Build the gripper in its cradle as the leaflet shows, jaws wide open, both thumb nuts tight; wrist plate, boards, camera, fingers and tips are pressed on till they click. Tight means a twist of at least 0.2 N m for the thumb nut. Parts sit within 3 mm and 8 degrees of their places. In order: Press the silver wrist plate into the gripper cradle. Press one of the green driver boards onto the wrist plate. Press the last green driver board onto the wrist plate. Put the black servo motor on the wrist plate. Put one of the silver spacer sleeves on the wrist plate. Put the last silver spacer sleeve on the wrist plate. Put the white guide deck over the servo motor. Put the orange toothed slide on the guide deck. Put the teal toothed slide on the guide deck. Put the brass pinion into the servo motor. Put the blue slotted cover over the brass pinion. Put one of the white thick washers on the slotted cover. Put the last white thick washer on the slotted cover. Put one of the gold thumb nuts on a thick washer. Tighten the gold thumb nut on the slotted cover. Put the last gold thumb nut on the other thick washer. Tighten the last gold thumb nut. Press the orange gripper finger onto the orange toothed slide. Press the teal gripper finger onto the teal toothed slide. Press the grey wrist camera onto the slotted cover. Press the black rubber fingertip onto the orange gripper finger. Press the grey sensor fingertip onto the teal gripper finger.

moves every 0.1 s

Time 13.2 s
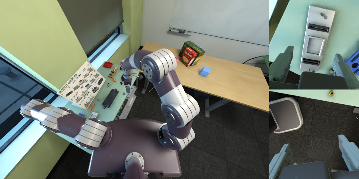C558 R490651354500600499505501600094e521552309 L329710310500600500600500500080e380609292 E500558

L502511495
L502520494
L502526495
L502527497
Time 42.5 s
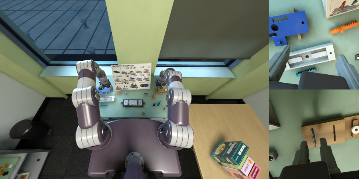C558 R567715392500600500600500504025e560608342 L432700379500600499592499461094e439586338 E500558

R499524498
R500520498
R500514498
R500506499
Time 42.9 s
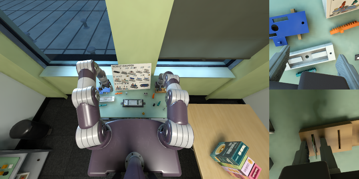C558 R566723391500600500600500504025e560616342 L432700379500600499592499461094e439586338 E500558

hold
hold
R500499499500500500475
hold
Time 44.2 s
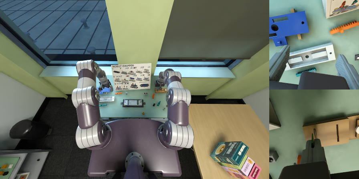C558 R565714390500600500600500504004e559607341 L432700379500600499592499461094e439586338 E500558

R462470480
R451474475
R445480473499501501500
R442485472
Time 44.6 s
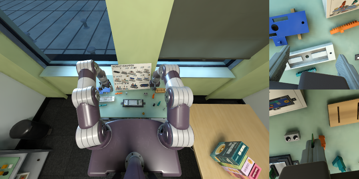C558 R546704381500600501600500503004e548591338 L432700379500600499592499461094e440586339 E500558

R441488472
R441491471499501500500
R441494471
R441496471499501501500
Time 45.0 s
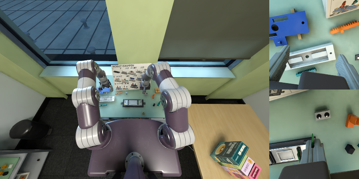C558 R522700370501600500600499502004e531584332 L432700379500600499592499461094e440586339 E500558

R441497471
R440499470
R441502471500501501500
R445509473
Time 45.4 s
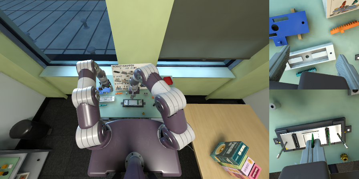C558 R497700358501600500600499500004e515583325 L432700379500600499592499461094e440586339 E500558

R453516477
R472526485
R490532494
R499529499
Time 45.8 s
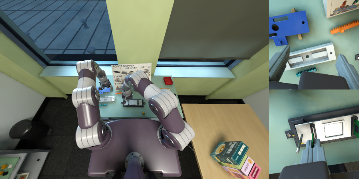C558 R485710351501600499600499500004e506592323 L432700379500600499592499461094e440586339 E500558

R501520500
R501509499
hold
R500500499
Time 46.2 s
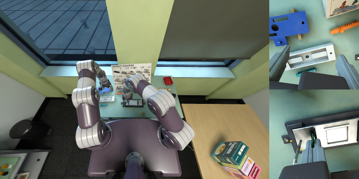C558 R484715351500600500600500500004e506597324 L432700379500600499592499461094e440586339 E500558

hold
hold
hold
hold
hold
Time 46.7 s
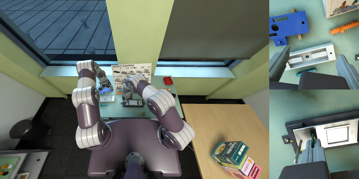C558 R484716351500600500600500500004e506597324 L432700379500600499592499461094e440586339 E500558

R502498499
hold
hold
hold
R501502498
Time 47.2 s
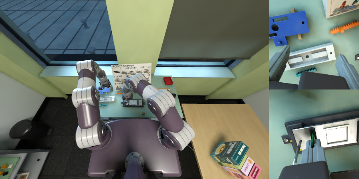C558 R484715351500600500600500500004e506597324 L432700379500600499592499461094e440586339 E500558

R501504497
R501504498
R501502500
R501501500
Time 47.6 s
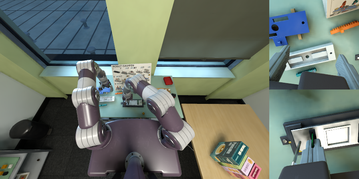C558 R485717351500600499600500500004e506598324 L432700379500600499592499461094e440586339 E500558

R501502500
R501504499
R501505499
R501504499
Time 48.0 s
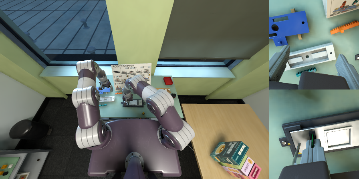C558 R485719351500600499600500500004e505600324 L432700379500600499592499461094e440586339 E500558

R501501499
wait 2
R501503499
R501506499
R501508499
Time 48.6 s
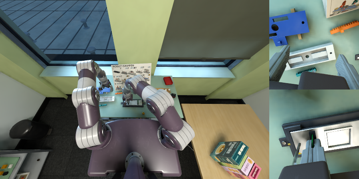C558 R484719352500600500600500500004e505601325 L432700379500600499592499461094e440586339 E500558

R501510499
hold
hold
R501506499
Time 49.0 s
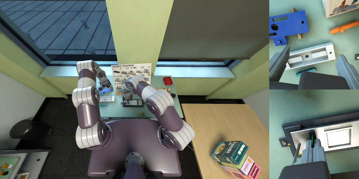C558 R484719352500600500600500500004e505601326 L432700380500600499592499461094e440587340 E500558

R501503499
hold
hold
hold
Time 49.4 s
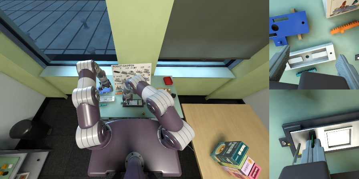C558 R484719352500600500600500500004e505601325 L432700379500600499592499461094e440586339 E500558

hold
R501500499
R501498499
R501497499
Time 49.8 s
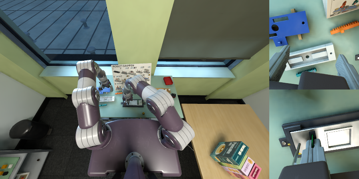C558 R485719351500600500600500500004e505600324 L432700379501600499592499461094e440586339 E500558

hold
hold
R501498499
R501499499500500500513
hold
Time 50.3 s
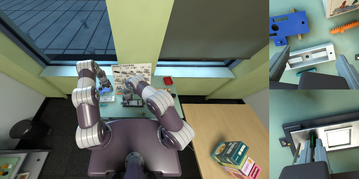C558 R484719351500600500600500500017e505600324 L432700379500600499592499461094e440586339 E500558

R501500499
hold
R501498499
R501491498
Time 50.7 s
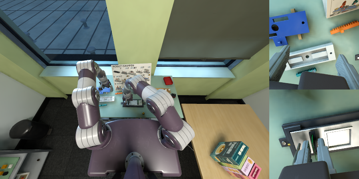C558 R485719351500600500600500500017e505600324 L432700379500600499592499461094e440586339 E500558

R501481498
R501467499
R504458500
R523462504500501500500
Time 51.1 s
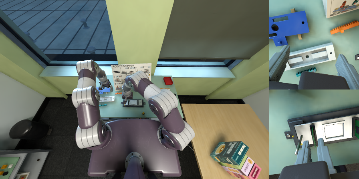C558 R485707351500600500600500500017e507589322 L432700379501600499592499461094e440586339 E500558

R545473507
R559485510499502500500
R564491511499503499500
R565495511500504499500
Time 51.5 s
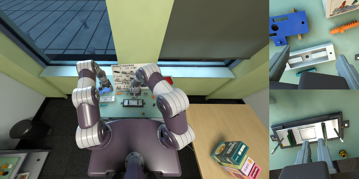C558 R506699356499600500600501497017e521580326 L432700379500600499592499461094e440586339 E500558

R566495511500504499540
R566496510500504499540
R565497510500504499530
R565498511500504499500
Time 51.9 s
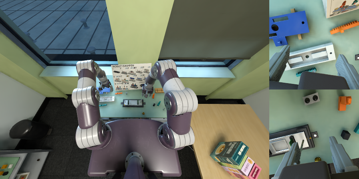C558 R533698361499600500600501492064e539577330 L432700379500600499592499461094e440586339 E500558

R565499512500504499500
R566500511500505499500
R566500511500505499500
R565500511500504499500
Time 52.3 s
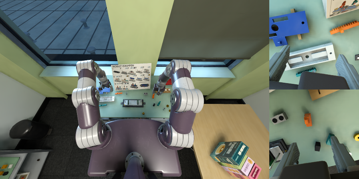C558 R559697366498600500599502485064e557579331 L432700379500600499592499461094e439586338 E500558

R565502510500504498500
R565503511501504498500
R564504511501504499500
R562506511500503499500
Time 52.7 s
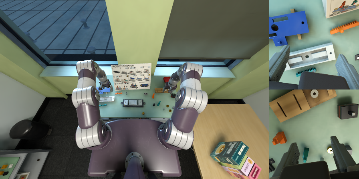C558 R586699371499600500598501480064e573585332 L432700379500600499592499461094e439586338 E500558

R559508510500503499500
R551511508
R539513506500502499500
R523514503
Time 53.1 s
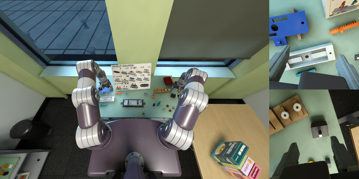C558 R607703376498600499597501476064e584597332 L432700379500600499592499461094e439586338 E500558

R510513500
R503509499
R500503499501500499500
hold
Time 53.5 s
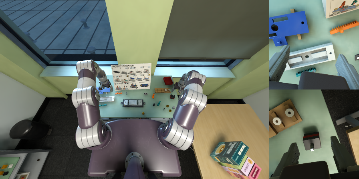C558 R609707376499600499597501476064e586601332 L432700379500600499592499461094e439586338 E500558

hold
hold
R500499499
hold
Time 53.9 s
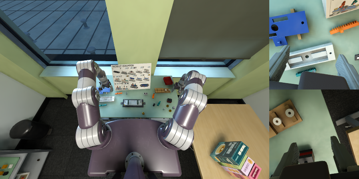C558 R609707376499600500597500476064e586601332 L432700379500600499592499461094e439586338 E500558

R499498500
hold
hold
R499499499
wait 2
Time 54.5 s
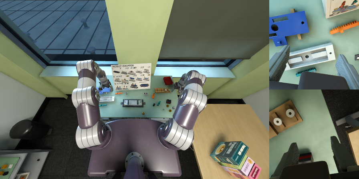C558 R609707376499600500597500476064e586601332 L432700379500600499592499461094e439586338 E500558

R495497494500499500500
R490495489500497500500
R483493482500494500500
R478491476500492500500
